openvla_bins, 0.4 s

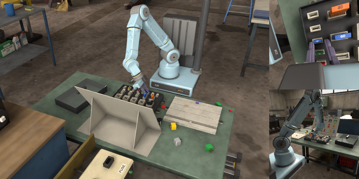R 76 2 1600, 51 81 27, -41 51 -75, 26. Base. Camera 941, -1 -83 -56

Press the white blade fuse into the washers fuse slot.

129 114 120 129 130 129 81 128 128 128
